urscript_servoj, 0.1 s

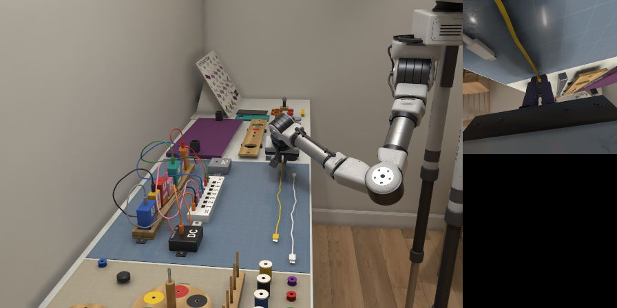R joints -77 49 96 123 -82 -76 -132, 616 -116 791, 1 -68 -73, 100 -2 4, 7. Torso joints 632. Base. Camera 551 1435 1381, 15 -93 -34, -99 -15 -2
servoj([-1.3380, 0.8571, 1.6798, 2.1456, -1.4309, -1.3266, -2.2965])
rq_move(238)
set_torso([0.632])
set_base([0.000, 0.000, 0.0000])

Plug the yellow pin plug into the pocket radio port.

servoj([-1.2655, 0.9530, 1.5604, 2.1907, -1.4685, -1.4019, -2.2853])
rq_move(254)
